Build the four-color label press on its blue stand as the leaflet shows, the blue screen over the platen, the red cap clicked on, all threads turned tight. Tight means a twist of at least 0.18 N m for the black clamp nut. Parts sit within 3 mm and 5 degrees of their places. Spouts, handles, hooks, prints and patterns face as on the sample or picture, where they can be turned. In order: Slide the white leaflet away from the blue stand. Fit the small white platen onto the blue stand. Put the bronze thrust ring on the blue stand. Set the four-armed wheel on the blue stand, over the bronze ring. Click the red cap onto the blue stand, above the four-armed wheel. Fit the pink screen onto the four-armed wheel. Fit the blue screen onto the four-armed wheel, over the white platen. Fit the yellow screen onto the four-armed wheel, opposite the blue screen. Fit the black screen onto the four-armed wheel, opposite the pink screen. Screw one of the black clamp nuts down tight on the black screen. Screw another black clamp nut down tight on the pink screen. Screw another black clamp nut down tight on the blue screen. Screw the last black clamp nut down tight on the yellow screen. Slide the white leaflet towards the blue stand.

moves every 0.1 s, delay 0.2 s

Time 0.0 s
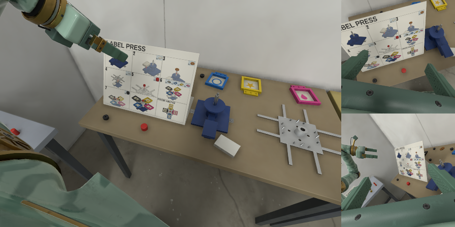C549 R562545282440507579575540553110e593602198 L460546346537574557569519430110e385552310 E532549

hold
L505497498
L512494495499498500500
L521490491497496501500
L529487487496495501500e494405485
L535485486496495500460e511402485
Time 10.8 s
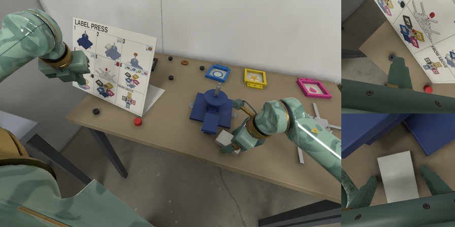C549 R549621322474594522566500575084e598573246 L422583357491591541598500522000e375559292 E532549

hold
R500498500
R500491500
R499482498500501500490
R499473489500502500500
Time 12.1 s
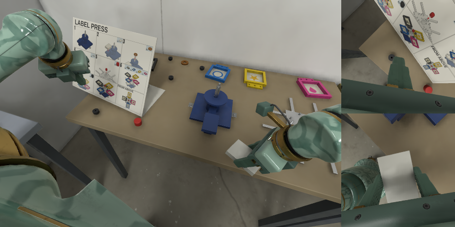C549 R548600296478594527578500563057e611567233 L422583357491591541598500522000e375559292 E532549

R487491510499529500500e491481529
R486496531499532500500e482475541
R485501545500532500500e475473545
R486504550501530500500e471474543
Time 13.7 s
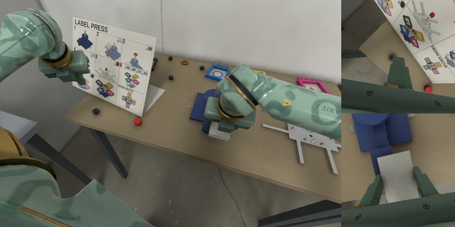C549 R536596322511594533595500468057e589544263 L422583357491591541598500522000e375559292 E532549

R489502519500501500500
R493505513
R497508505
R499505501
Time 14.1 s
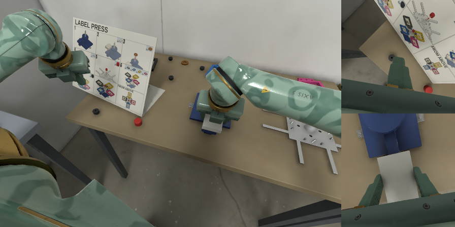C549 R532598330511594532594500467057e583543267 L422583357491591541598500522000e375559292 E532549

hold
hold
hold
hold
R500501499
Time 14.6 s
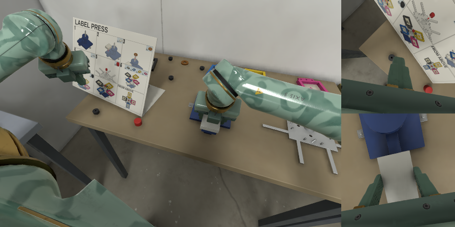C549 R531600331511594532594500467057e581544267 L422583357491591541598500522000e375559292 E532549

R500503499
R500505500
R500505500
R500505500
R500504500
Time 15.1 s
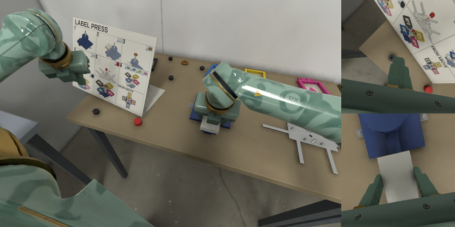C549 R531601331511594532594500467057e581545267 L422583357491591541598500522000e375559292 E532549

R500503500
hold
hold
R500500500500500500515
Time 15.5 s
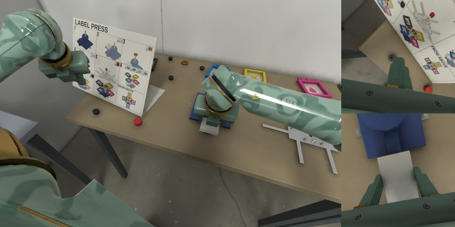C549 R531603331511594532594500467057e581546267 L422583357491591541598500522000e375559292 E532549

hold
hold
R500499499
hold
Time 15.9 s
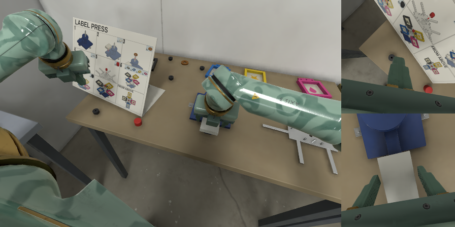C549 R531603331511594532595500467072e581546267 L422583357491591541598500522000e375559292 E532549

hold
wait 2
R499492498
R500484494
R505477488
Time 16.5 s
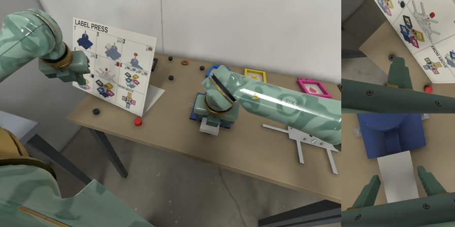C549 R531603331511594532595500467072e581546267 L422583357491591541598500522000e375559292 E532549

R513474481
R525477473
R536484466
R543487461
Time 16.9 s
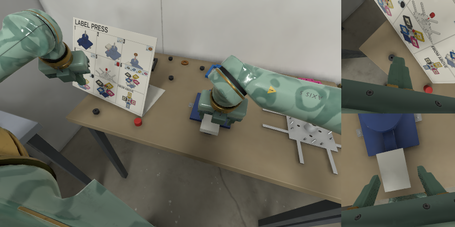C549 R534594326511594532595500467072e586540265 L422583357491591541598500522000e375559292 E532549

R546488460
R547488459
R546488459
R546488459
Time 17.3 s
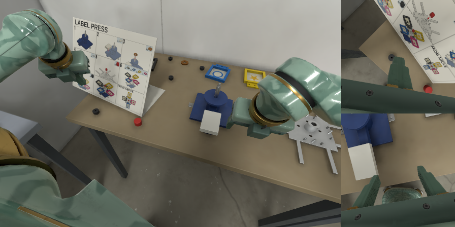C549 R551588310511594533595500468072e604536251 L422583357491591541598500522000e375559292 E532549

R546488459
R544489460
R541490464499500500500
R534491470
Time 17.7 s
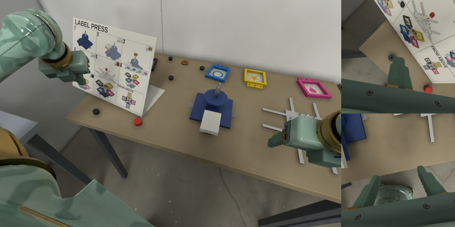C549 R570582293511594533595500468072e619533227 L422583357491591541598500522000e375559292 E532549

R526493476
R518496484
R511497491
R506498496
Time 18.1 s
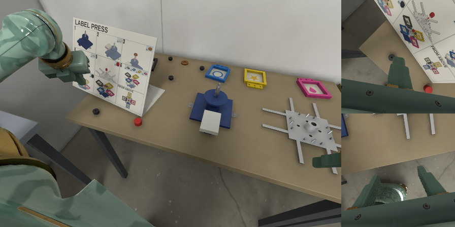C549 R585579280511594533595500468072e625533206 L422583357491591541598500522000e375559292 E532549

R502499498
R500500499
hold
hold
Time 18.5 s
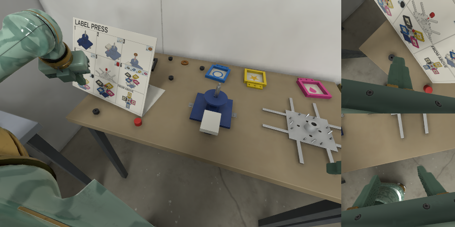C549 R588578277511594532595500468072e625533201 L422583357491591541598500522000e375559292 E532549

B502499505
B505497513
B508496524
B512494533
B515492542
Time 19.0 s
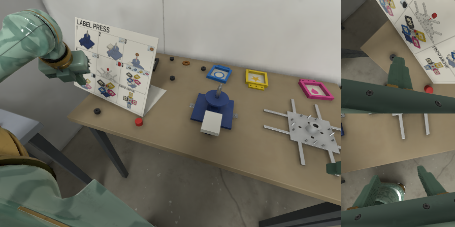C549 R588578277511594532595500468072e625533202 L422583357491591541598500522000e376559292 E532549

B518491550
B521490557
B524489563
B526488569
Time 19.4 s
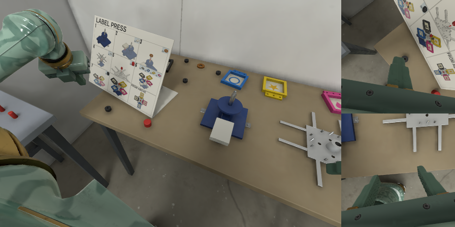C549 R588578277511594532595500468072e625533202 L422583357491591541598500522000e375559292 E532549

B527488574
B528487578
B529487580
B530486582
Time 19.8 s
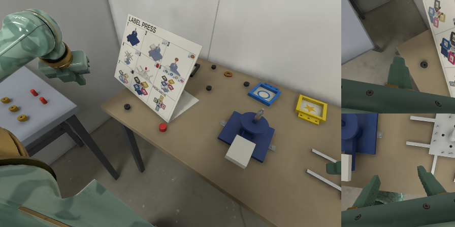C549 R588578277511594532595500468072e625533202 L422583357491591541598500522000e375559292 E532549

B530486581
B530487580
B529487578
B527487574
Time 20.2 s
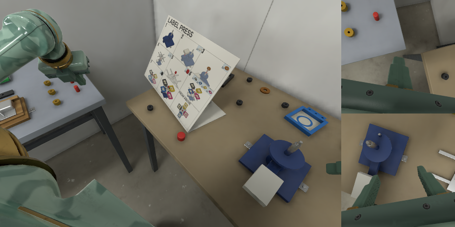C549 R588578277511594532595500468072e625533202 L422583357491591541598500522000e375559292 E532549

B525488568
B524489564
B521490556
B518492550
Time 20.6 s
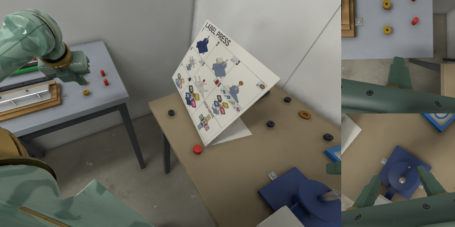C549 R588578277511594532595500468072e625533202 L422583357491591541598500522000e375559292 E532549

B515493541
B511494532
B508496523
B505498513
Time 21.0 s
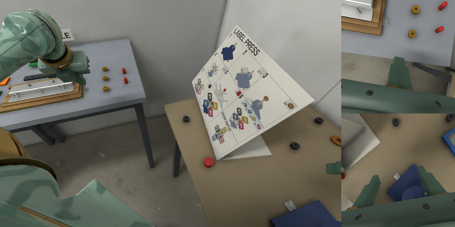C549 R588578277511594532595500468072e625533202 L422583357491591541598500522000e375559291 E532549

hold
hold
hold
hold
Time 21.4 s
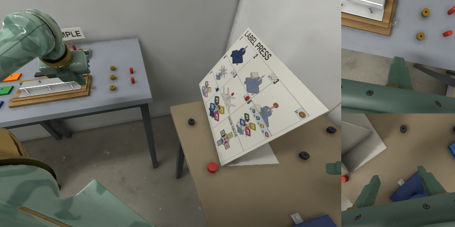C549 R588578277511594532595500468072e625533201 L422583357491591541598500522000e375559291 E532549

hold
E496500
E479500
E451500
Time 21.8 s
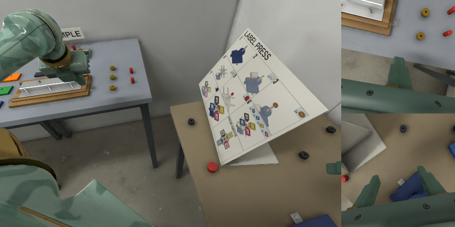C549 R588578277511594532595500468072e625533201 L422583357491591541598500522000e375559292 E532549

E418500
E387500
E364500
E351500
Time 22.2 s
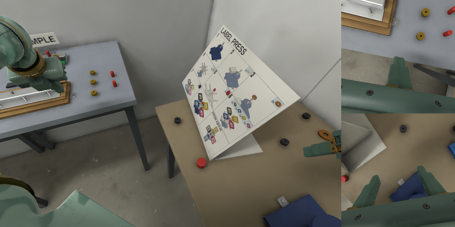C549 R579578292505594534599500484072e628533224 L402583343484591539592500538000e367559270 E522549

E348500
E356500
E374500
E401500
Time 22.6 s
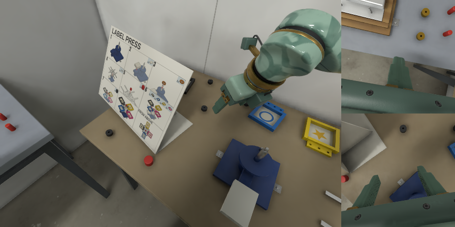C549 R529578328485594531590500544072e609533300 L355583268464591523554500584000e368559189 E487549

E435500
hold
hold
hold
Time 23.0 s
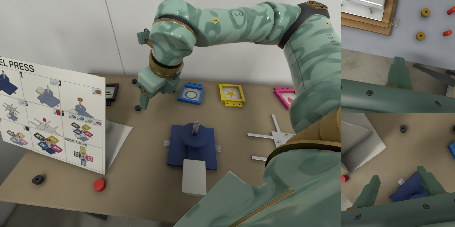C549 R481578332473594521560500580072e565533344 L354583200458591504509500600000e401559135 E460549

hold
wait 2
R500500501
R499503506500501500500
R497506514500502500500
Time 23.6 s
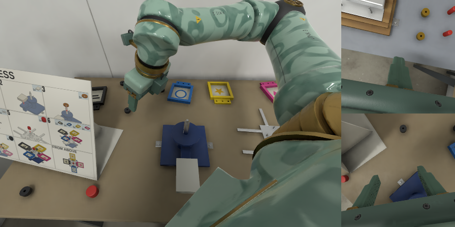C549 R477578331472594519556500583072e559533347 L355583193458591502505500600000e406559130 E457549

R494512528501504501500
R492518541501506502496
R490523549501508502500
R489524553502508502500
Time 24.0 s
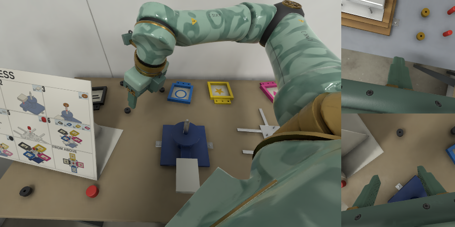C549 R475581338472594520559500581072e560535347 L355583193458591502505500600000e406559130 E457549

R488525555502508502500
R489525556502509502500
R489525556503509502500
R489525555503508502500
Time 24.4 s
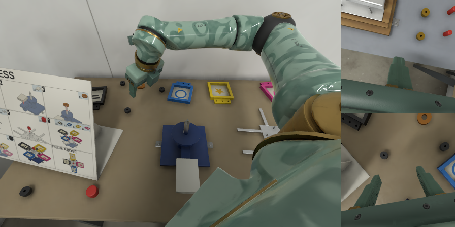C549 R471591360473593525568500573068e558540347 L355583193458591502505500600000e406559130 E457549

R489523552502508502500
R490520548502507501500
R491517540502506501500
R493513531502505501500
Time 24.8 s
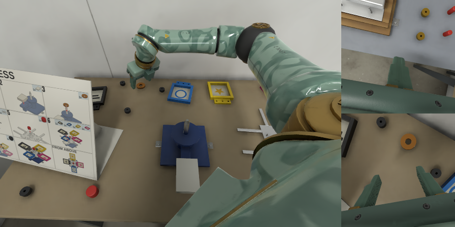C549 R466602384474592530577500564068e550546348 L355583193458591502505500600000e406559130 E457549

R496508521502504501500
R497505512
R498502505
hold
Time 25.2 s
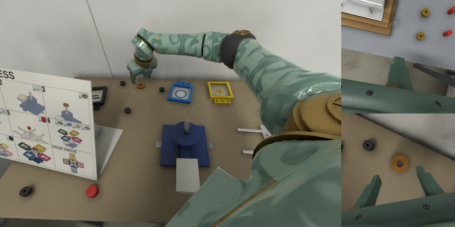C549 R463609398476591534581500558068e541549348 L356583193458591502505500600000e406559130 E457549

R500499500
hold
R500501501
R498507503
R496514506
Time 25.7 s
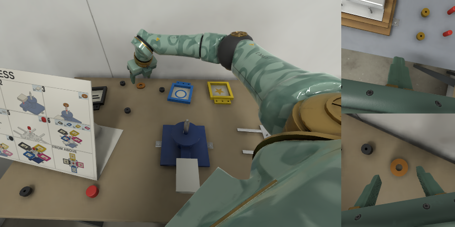C549 R463609399476591534581500558068e540550348 L355583193458591502505500600000e406559130 E457549

R494520508
R494524509
R495519507
R497513504501500501500
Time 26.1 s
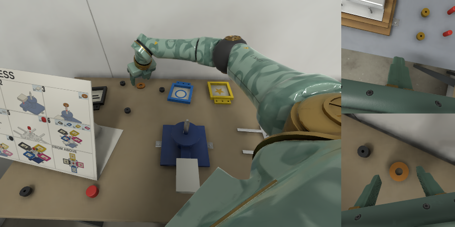C549 R461615402476591534581500558068e536553347 L355583193458591502505500600000e406559130 E457549

R499506502
hold
hold
R500500501500500499468
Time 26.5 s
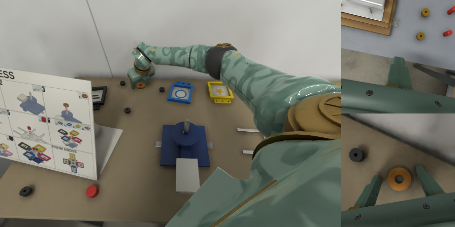C549 R460622404475590535581500558068e532557346 L355583193458591502505500600000e406559130 E457549

hold
hold
hold
R501498499
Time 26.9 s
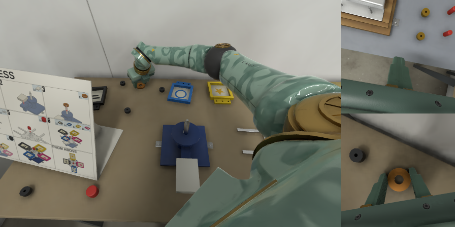C549 R460622404476591534581500558042e532556346 L355583193458591502505500600000e406559130 E457549

R503491497500500500493
R505481494
R507472489
R508467486
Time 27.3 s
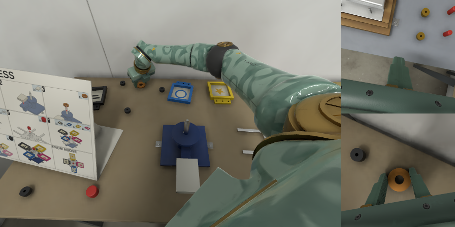C549 R460619403476591535582500558042e533556346 L356583193458591502505500600000e406559130 E457549

R507474488e517483503
R505484491
R503493495
R501497499
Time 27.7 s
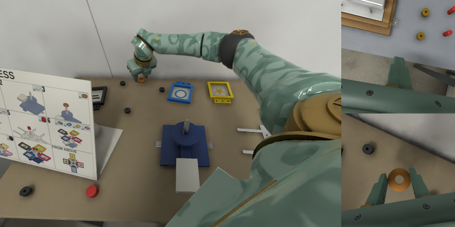C549 R463608398475590535581500558042e541549348 L355583193458591502505500600000e406559130 E457549

hold
hold
B499500500
B492497500
B480491499
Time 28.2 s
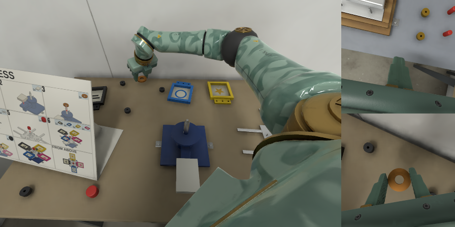C549 R464607398476591534581500558042e542548348 L356583193458591502505500600000e406559130 E457549

B467485498
B457481497
B452479496
B453479497
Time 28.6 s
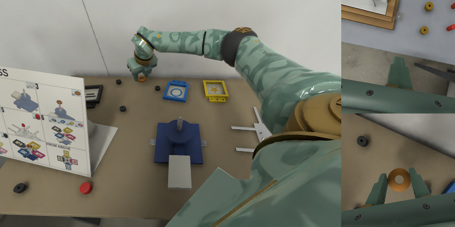C549 R464607398476591534581500558042e543548348 L356584193458591502505500600000e407559130 E457549

B459481497
B468485498
B481492499
hold
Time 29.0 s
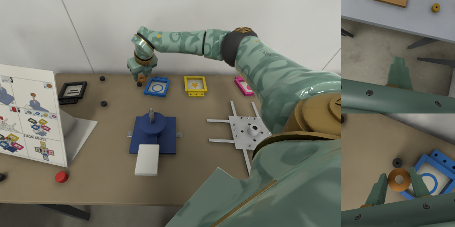C549 R463606398475591535581500558042e542548348 L355583193458591502505500600000e406559130 E457549

hold
hold
hold
hold
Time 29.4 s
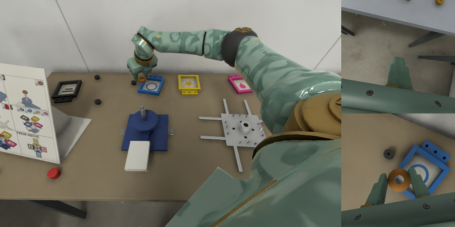C549 R464607398476591535581500558042e542548348 L356583193458591502505500600000e407559130 E457549

hold
hold
R501496494
R503490486500499500500
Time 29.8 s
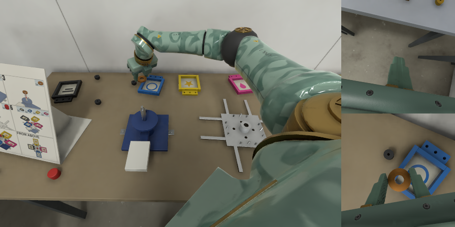C549 R464607398476591535581500558042e542548348 L355583193458591502505500600000e406559130 E457549

R505483474
R507477463500498500500
R508472455500497500500
R509470450499497500500
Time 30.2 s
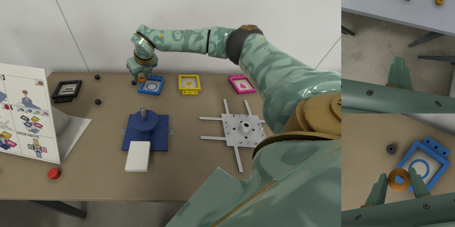C549 R465603392475590535581500559042e546546348 L355583193458591502505500600000e406559130 E457549

R509469448499498500500
R509469448499498500504
R509471448499497500500
R509475446499497500500
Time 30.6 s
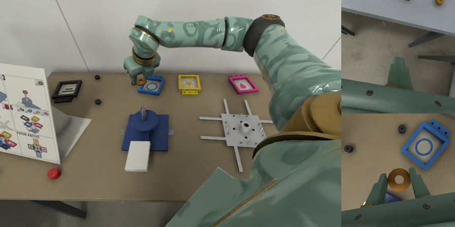C549 R468590371473590534579500562042e555540348 L355583193458591502505500600000e406559130 E457549

R509484447499497499500
R508493450499497499500
R507500458499498500500
R506503467499498500500
